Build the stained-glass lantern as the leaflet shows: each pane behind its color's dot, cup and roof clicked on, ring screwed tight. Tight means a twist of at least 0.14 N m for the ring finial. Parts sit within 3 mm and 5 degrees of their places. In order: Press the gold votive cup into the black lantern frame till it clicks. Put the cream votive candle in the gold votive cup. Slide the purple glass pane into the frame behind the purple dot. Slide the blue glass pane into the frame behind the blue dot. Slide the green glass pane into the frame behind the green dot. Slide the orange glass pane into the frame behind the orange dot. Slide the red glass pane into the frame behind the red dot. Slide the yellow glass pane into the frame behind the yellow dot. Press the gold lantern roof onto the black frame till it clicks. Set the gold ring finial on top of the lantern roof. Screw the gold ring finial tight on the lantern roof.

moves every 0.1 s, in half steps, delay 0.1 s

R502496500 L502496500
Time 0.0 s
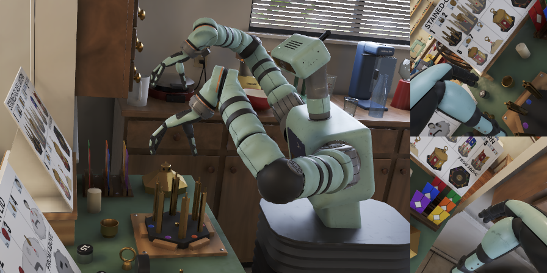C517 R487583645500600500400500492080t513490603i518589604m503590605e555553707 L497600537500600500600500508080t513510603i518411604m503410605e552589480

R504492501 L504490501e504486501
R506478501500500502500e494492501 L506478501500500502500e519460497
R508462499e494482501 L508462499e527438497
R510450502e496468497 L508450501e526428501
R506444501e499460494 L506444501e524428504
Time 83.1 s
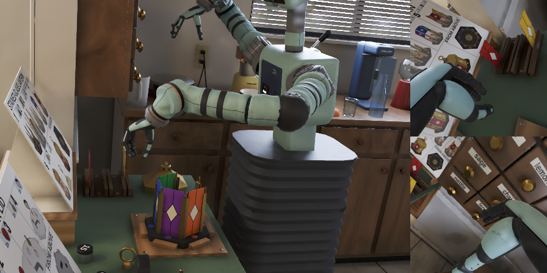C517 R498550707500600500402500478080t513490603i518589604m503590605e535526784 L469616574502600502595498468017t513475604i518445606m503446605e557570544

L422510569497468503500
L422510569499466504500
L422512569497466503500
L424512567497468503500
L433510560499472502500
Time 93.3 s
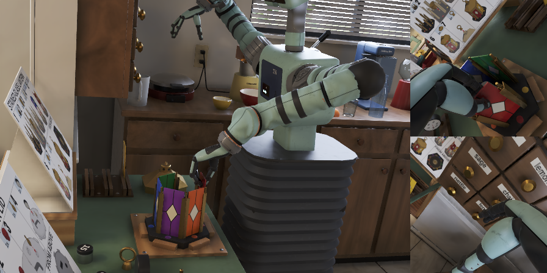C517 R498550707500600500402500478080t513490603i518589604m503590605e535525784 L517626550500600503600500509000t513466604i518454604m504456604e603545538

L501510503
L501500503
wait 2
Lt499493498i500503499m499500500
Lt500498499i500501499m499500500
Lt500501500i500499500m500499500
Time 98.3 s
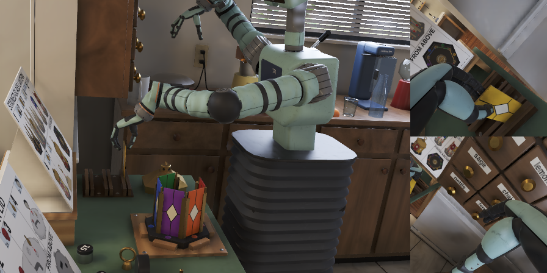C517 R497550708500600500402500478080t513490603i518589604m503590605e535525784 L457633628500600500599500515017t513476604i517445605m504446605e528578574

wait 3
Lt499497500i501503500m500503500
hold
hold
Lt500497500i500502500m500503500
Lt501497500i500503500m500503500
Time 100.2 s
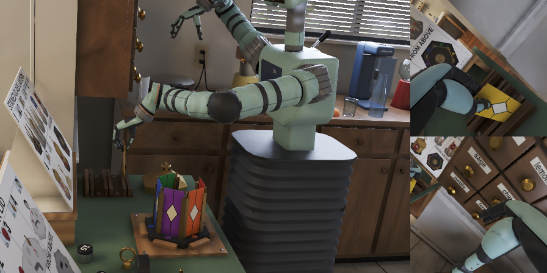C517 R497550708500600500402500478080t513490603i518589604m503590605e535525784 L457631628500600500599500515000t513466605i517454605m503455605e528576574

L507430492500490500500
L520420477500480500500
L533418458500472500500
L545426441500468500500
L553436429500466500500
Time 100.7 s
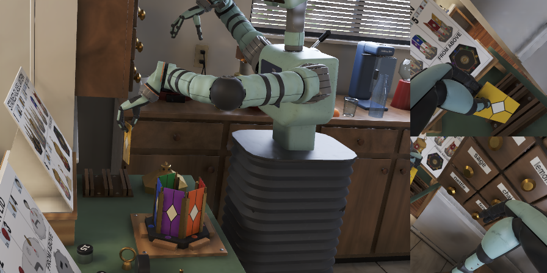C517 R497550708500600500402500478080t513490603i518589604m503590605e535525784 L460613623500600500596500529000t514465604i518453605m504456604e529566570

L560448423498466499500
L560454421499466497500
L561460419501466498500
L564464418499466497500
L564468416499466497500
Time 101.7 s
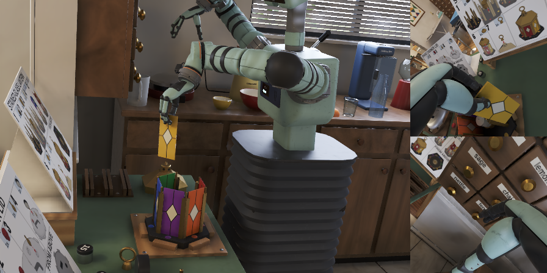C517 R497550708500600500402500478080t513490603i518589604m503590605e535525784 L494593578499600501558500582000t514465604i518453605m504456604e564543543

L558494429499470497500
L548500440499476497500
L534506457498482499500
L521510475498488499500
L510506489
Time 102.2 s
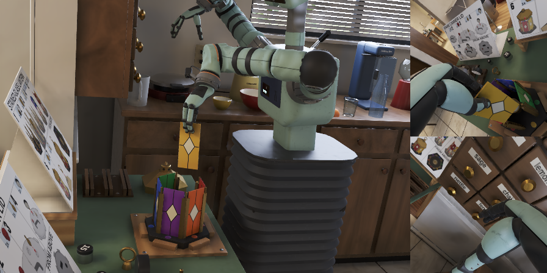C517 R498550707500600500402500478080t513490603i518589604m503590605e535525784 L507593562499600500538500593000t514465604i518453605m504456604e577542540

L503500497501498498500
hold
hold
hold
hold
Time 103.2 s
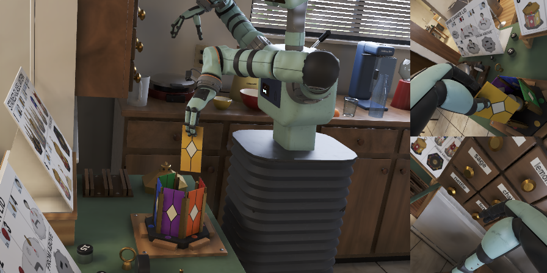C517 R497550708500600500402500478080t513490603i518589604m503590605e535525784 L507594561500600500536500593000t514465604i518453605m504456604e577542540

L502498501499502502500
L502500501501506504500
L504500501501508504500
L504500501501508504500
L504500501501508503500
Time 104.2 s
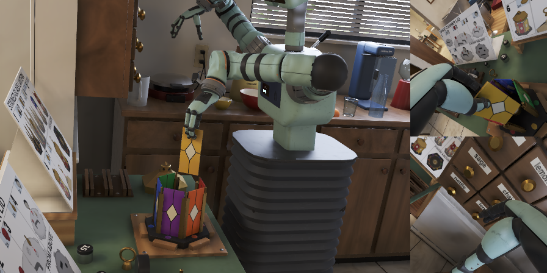C517 R498550708500600500402500478080t513490603i518589604m503590605e535525784 L508596561495600501547501588000t514465604i518453605m504456604e582543539

L502522501
L502520501
L502518501
L502516501
hold
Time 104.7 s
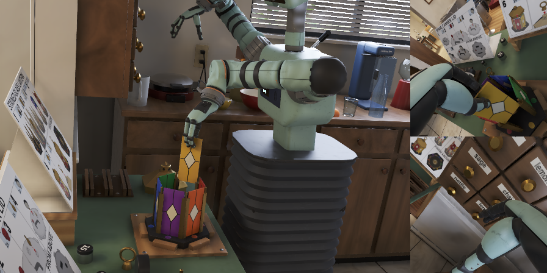C517 R497550708500600500402500478080t513490603i518589604m503590605e535525784 L508602561495600501547501588000t514465604i518453605m504456604e581545538

hold
hold
L502512501
L502528501
L502542501
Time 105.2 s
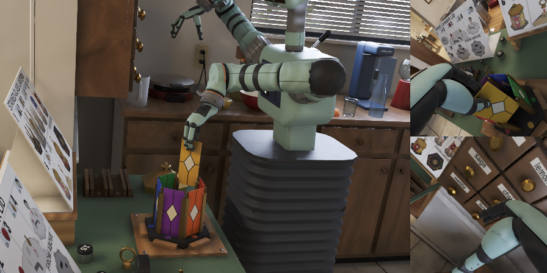C517 R498550708500600500402500478080t513490603i518589604m503590605e535525784 L508605561495600501547501588000t514465604i518453605m504456604e581546538

L502552501502502501500
L502556501
L504556501
L504550501
L502542501
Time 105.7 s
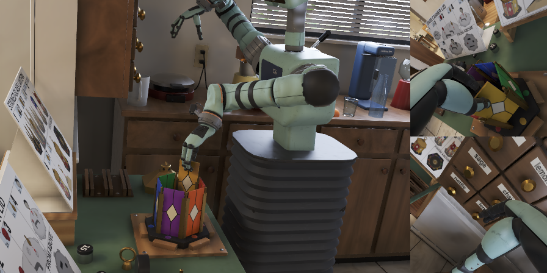C517 R497550707500600500402500478080t513490603i518589604m503590605e535525784 L508621561495600502548500588000t514465604i518453605m504456604e577554537

L502532501
L502520501
L504508501
L504500501
hold
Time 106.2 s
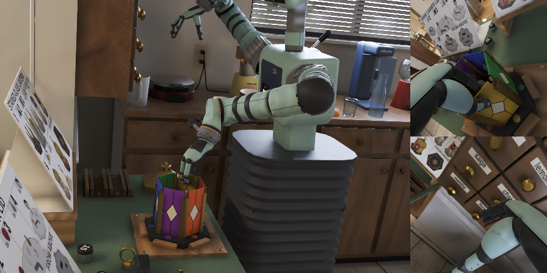C517 R497550708500600500402500478080t513490603i518589604m503590605e535525784 L508628561495600502548500588000t514465604i518453605m504456604e576556537

L502498501
Lt499499499i500503499m500503498
Lt500499500i500501500m500501500
Lt500501500i500499500m500499500
Li500498500m500498500
Lt500501500i500498500m500498500
Lt500502500i500497500m500497500
Lt500507500i500494500m500494501
Lt499513500i500489500m500488501
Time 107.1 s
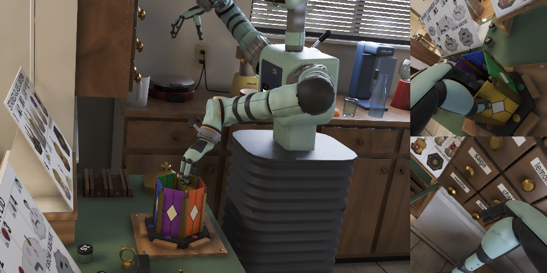C517 R498550708500600500402500478080t513490603i518589604m503590605e535525784 L508628561495600502548500588006t514469605i518449605m504452604e576556537

Lt499517500i500484501m500485501
Lt499516500i500485501m499484501
Li500491500
Li500497500m499494500
hold
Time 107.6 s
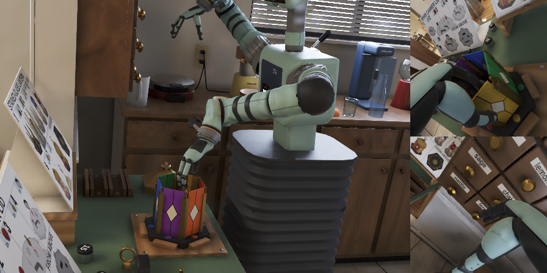C517 R498550708500600500402500478080t513490603i518589604m503590605e535525784 L508628561495600502548500588043t513488605i518432606m503433605e576556537

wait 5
L502496501
L502482501
L501464503
L500452506500504500500
L499448515500506500500
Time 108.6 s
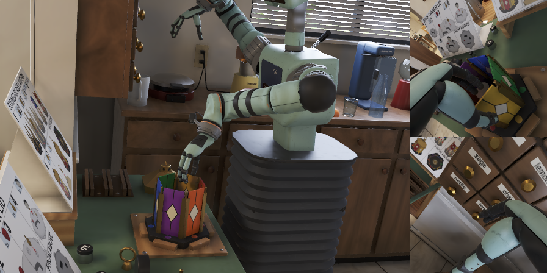C517 R497550707500600500402500478080t513490603i518589604m503590605e535525784 L508621561495600502549500587043t513489605i518432606m503432605e578554537

L492458537498512499500
L483476562499516497500e456496511
L479496581499520497500e438508515
L474508595498524499500e425520521
L475518599498526499500e418530531
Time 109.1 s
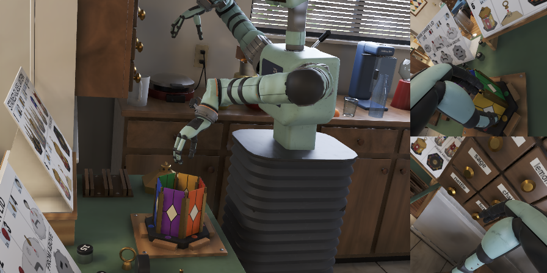C517 R498550708500600500402500478080t513490603i518589604m503590605e535525784 L504617576496600502560501580043t513489605i518432606m503432605e570552540

L476520597498526499500e420528536
L477526598501526498500
L478530596501526498500
L476530595500526500500
L477530592500524500500
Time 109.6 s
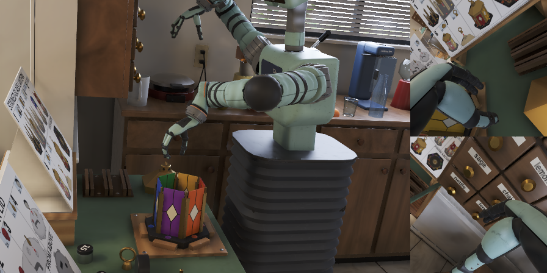C517 R498550708500600500402500478080t513490603i518589604m503590605e535525784 L495625605499600501580501561043t513489605i518432606m503432605e544563553

L479528581500522500500
L483526568500520500500
L490518549500514500500
L494510532500508500500
L497504514
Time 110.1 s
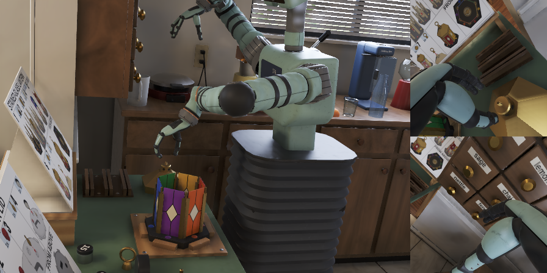C517 R497550708500600500402500478080t513490603i518589604m503590605e535525784 L491632622500600500588500548043t513489605i518432606m503432605e534570564

L501500503502502501500
hold
hold
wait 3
L503496499
hold
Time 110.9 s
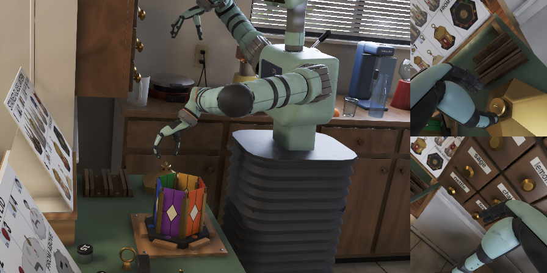C517 R497550708500600500402500478080t513490603i518589604m503590605e535525784 L491632623500600500588500547043t513489605i518432606m503432605e534570564

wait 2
L503512499
L503526499
L503536499
L501540498498500499500
L503534499
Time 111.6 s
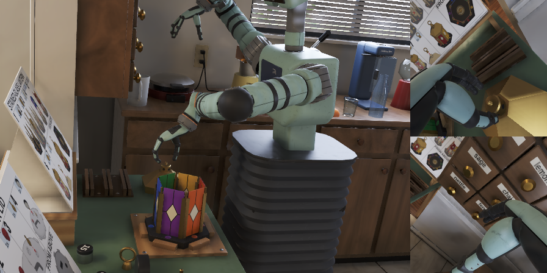C517 R497550708500600500402500478080t513490603i518589604m503590605e535525784 L491639622500600500588500547043t513489605i518432606m503432605e534576565

L504522499
L502508501
L502502501
L503498499
hold
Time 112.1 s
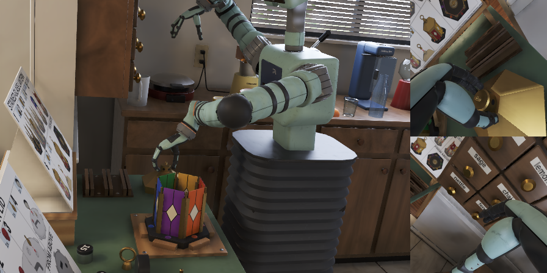C517 R497550708500600500402500478080t513490603i518589604m503590605e535525784 L491643622500600499588500547043t513489605i518432606m503432605e534578565

Lt500495500i500503500m500503500
Lt500493500i500506500m500505500
Lm500505500
Lt500495500i500506500m500505500
Lt500495500i500507500m500505500
Lt500501500i500507500m500505500
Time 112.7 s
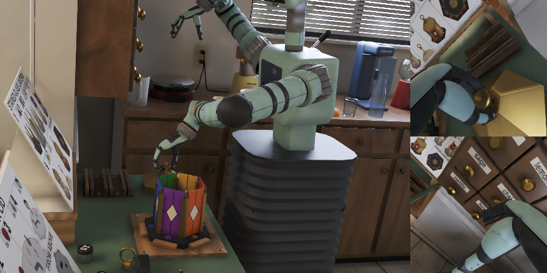C517 R497550708500600500402500478080t513490603i518589604m503590605e535525784 L491643622500600499588500547031t513482605i518439606m503438605e534578565

Lm500505500
Li500501499m500505500
Lm500505500
Lm500503500
Lt501486497i499511497m500503498
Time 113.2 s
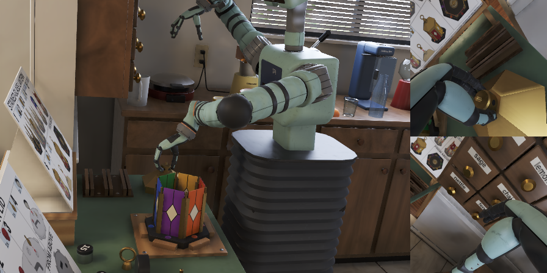C517 R497550708500600500402500478080t513490603i518589604m503590605e535525784 L491643622500600499588500547028t513484605i518442605m503444606e534578565

Lt502476493i499517495m500506497
Li499516496
Lt502476493i499517495m501507497
Lt502476492
Lt502475492i499518494m501508497
hold
Lt502474492i500519494
L502494501
L502480501
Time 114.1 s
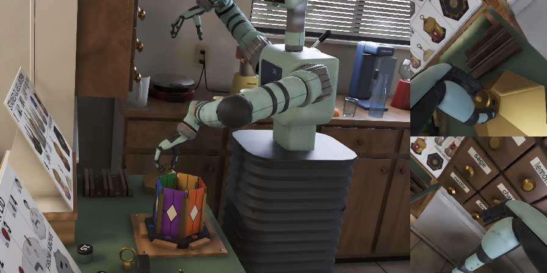C517 R497550708500600500402500478080t513490603i518589604m503590605e535525784 L491643622500600499588500547024t513481604i518444605m504445605e534578565

L503462499t503473491
L501440496t504470489i497520492m500509496
L503418492t505467487i497522491m500510496
L506408477
L509406461
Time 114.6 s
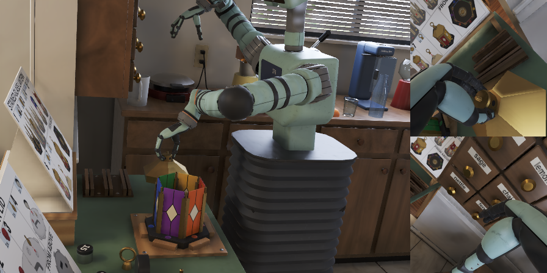C517 R497550708500600500402500478080t513490603i518589604m503590605e535525784 L491629621500600500588500547023t512481604i520444606m503445605e535567562

L510410444
L512418432
L516428421
L517436413t507468487i495523490m501510496
L516448408
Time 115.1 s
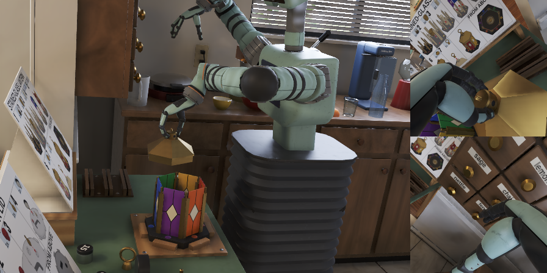C517 R497550708500600500402500478080t513490603i518589604m503590605e535525784 L494608604500600500588500547023t511480604i521445606m503445605e553553547

L517454406
L518460403
L519468401
L517474400500500500500
L517478400
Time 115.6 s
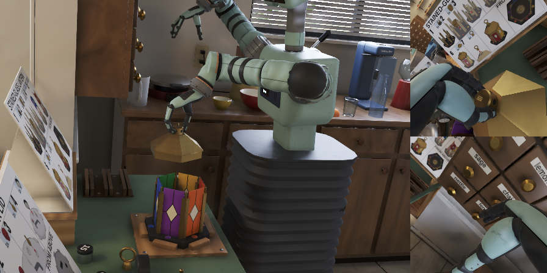C517 R497550708500600500402500478080t513490603i518589604m503590605e535525784 L498598580500600500588500547023t514481604i518444606m504446605e573548539

L519488401
L518498403
L516508415
L513518430
L508522456
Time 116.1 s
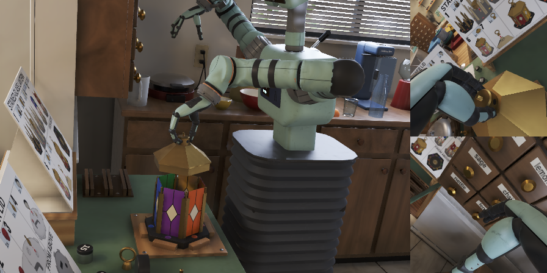C517 R498550707500600500402500478080t513490603i518589604m503590605e535525784 L502598551500600500588500547023t514481604i518444606m504446605e594544538

L506520481
L503510497
hold
Lt502467487m500508497
hold
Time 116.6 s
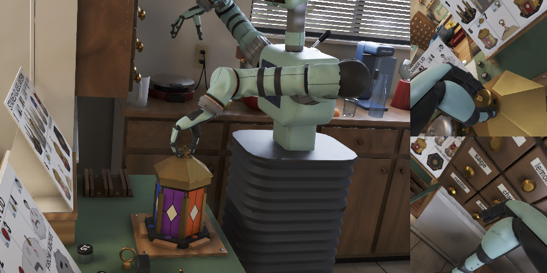C517 R497550707500600500402500478080t513490603i518589604m503590605e535525784 L503603547500600500588500547023t514481605i518444606m504446605e595545537

hold
hold
hold
hold
hold
L503498503501498503500
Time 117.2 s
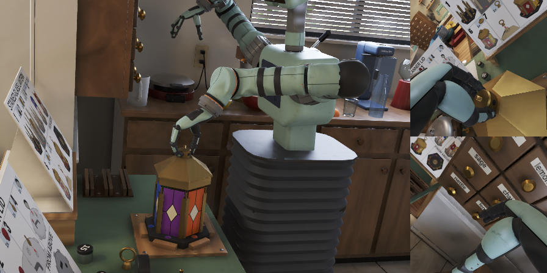C517 R497550707500600500402500478080t513490603i518589604m503590605e535525784 L503603547500600500588500547023t513481604i518444606m503446605e595545537

L503502503503496505500
L504512501
L504524501501498503500
L504526501
L501524503
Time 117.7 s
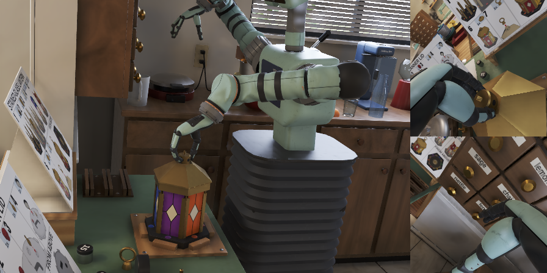C517 R498550707500600500402500478080t513490603i518589604m503590605e535525784 L503608547497600501587502549023t513481604i518444606m503446605e595546537

L501522503
L502520501
L504528501
L502534501
L502532501
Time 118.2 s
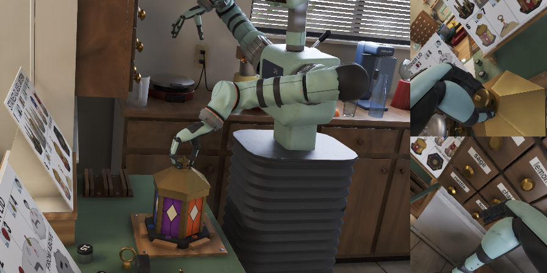C517 R498550708500600500403500478080t513490603i518589604m503590605e534525784 L503610547496600501587503549023t512480604i518443606m502445605e594547537

hold
hold
L501520498
L501506498
L502494501
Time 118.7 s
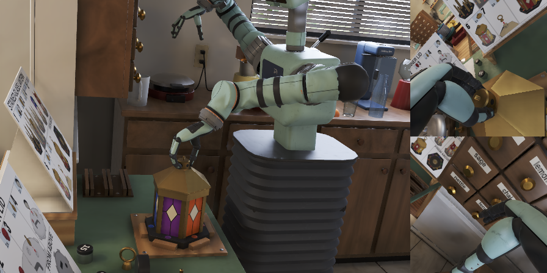C517 R498550708500600500402500478080t513490603i518589604m503590605e534525784 L503610547497600501587502549023t512480604i518443606m502445605e594547537

L502486501
L502486501
hold
Li499523491m501509496
hold
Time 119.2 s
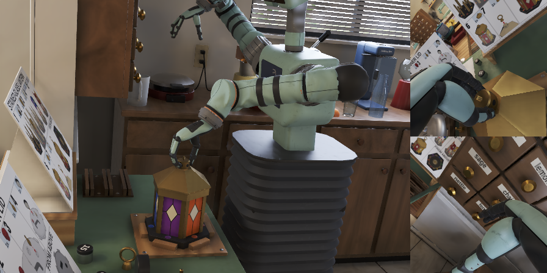C517 R497550707500600500402500478080t513490603i518589604m503590605e535525784 L503610547497600502587502549023t512481604i518443606m503446605e594547537

Lt502475492i499518494m501507497
Lt501491498i499506498m500502499
Lt500501500i499500500m500499500
Lt500501500i500499500m500499500
Lt500501500i500498500m500498500
Lt500501500i500498500m500498500
Lt500504500i500495500m500494500
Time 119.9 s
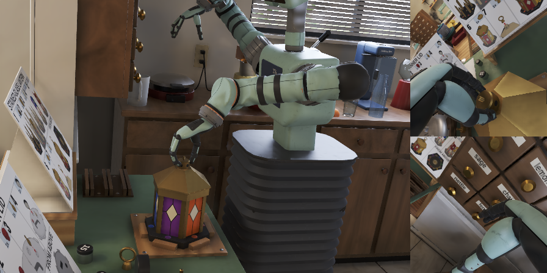C517 R498550707500600500402500478080t513490603i518589604m503590605e535525784 L503608547497600501587502549028t512483605i518441606m503443605e595546537

Lt500506500i500492500m500490500
Lt500504500i500494500m501492500
Li500497499
hold
hold
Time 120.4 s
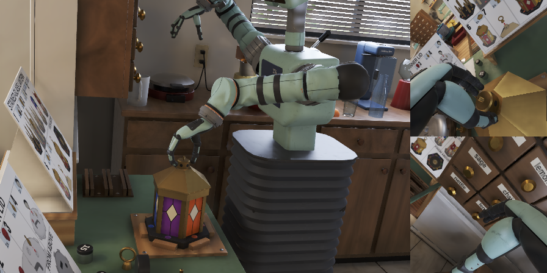C517 R497550707500600500402500478080t513490603i518589604m503590605e535525784 L503609547497600501587502549041t512488605i518434606m503434605e595546537

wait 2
L501496503
L501484503
L502468501
L502454501
L501448503
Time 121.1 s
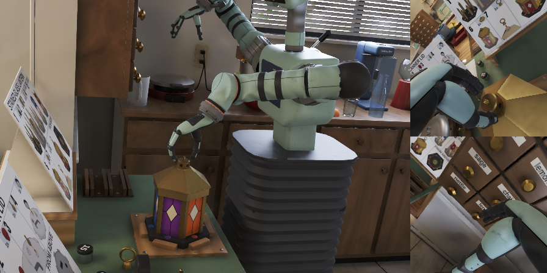C517 R498550707500600500402500478080t513490603i518589604m503590605e535525784 L503603547497600501587502549042t512488605i518434605m504434605e596545538

L502456501
L502468501
L502480501
hold
hold
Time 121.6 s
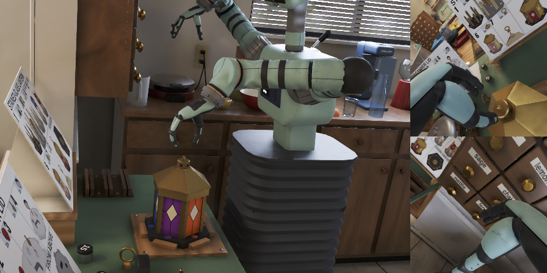C517 R498550707500600500402500478080t513490603i518589604m503590605e535525784 L503596547497600501587502549042t512488605i518434605m504434605e597543538

hold
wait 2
B501507500
B503520500
B505533500
B506544500
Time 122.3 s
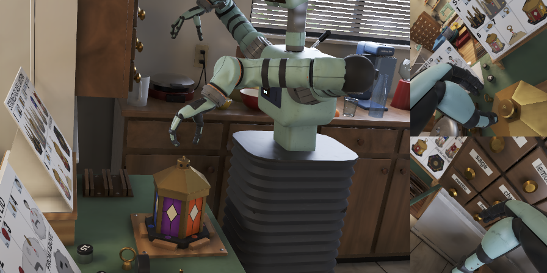C517 R498550702500600499402500478080t513490603i518589604m503590605e535525776 L504595541497600501587502549042t512488605i518434605m504434605e597543530

B507553499
B508558499
B508559500
B508557500
B507551499
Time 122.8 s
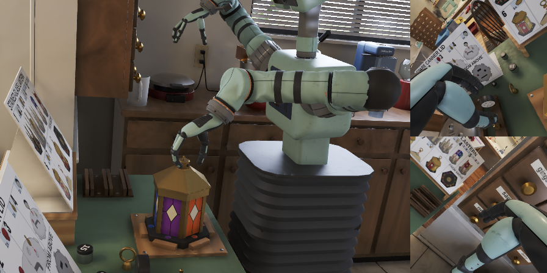C517 R501550668500600500402500478080t513490603i518589604m503590605e538525745 L506596508497600502587502549042t512488605i518434605m504434605e600543499

B506543499
L501494509 B504532500
B502518500
hold
hold
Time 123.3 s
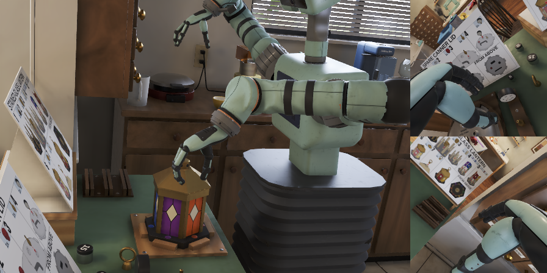C517 R503549653500600500402500478080t513490603i518589604m503590605e540526732 L508597493497600502587502548042t512488605i518434605m504434605e601543485

hold
hold
hold
hold
hold
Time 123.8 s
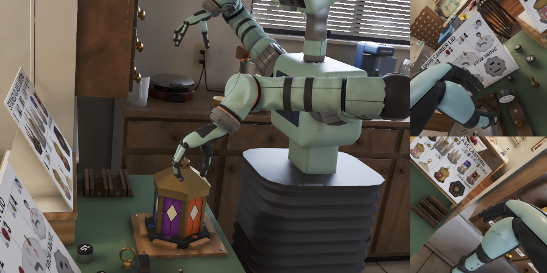C517 R502550655500600500402500478080t513490603i518589604m503590605e540525731 L507596494497600502587502549042t512488605i518434605m504434605e601543485

hold
hold
L496504505500506500500t500504500i500495500m500495500
L490514505500512500500
L483524507500518500500
